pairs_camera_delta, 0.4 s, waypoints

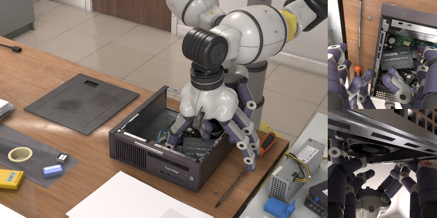R 160 61 1415, -9 89 -45, 99 10 -1, 50, tips 29 -37 234, 29 38 234, -29 38 235, -29 -38 235. L 138 118 1416, 11 79 60, -93 -13 35, 202, tips 30 116 234, 29 -115 234, -29 -115 235, -29 116 235. Camera 930, 2 -84 -55

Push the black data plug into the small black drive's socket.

R: position x=+0 y=+2 z=+1 rotation rx=+0.1 ry=+0.2 rz=-0.5 grip=-1 thumb thumb_x=+0 thumb_y=+0 thumb_z=+0 index index_x=+0 index_y=-1 index_z=+0 middle middle_x=+0 middle_y=+0 middle_z=+0 ring ring_x=+0 ring_y=-1 ring_z=+0 | L: position x=+1 y=-2 z=-1 rotation rx=-2.1 ry=+2.6 rz=-2.8 grip=-11 thumb thumb_x=+0 thumb_y=-5 thumb_z=+3 middle middle_x=+0 middle_y=+0 middle_z=-1 ring ring_x=+0 ring_y=-1 ring_z=+0
